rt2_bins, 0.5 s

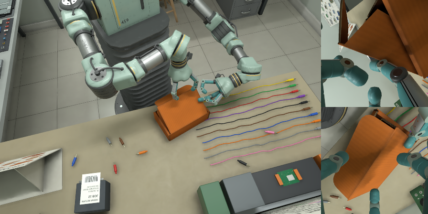R 458 26 187, 14 1 -99, 99 1 14, 81, tips 0 -53 147, 41 23 147, -40 23 146. L 518 91 129, -19 -89 -40, 2 41 -91, 9, tips 0 -1 146, 16 -10 108, -16 -9 108. Base. Camera 875 -270 944, -45 20 -87, 51 86 -7

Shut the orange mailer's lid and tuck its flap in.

0 132 134 116 128 129 127 111 128 130 128 128 129 128 127 128 128 128 128 128 128 128 128 236 128 128 129 128 128 128 128 128 128 128 128 128
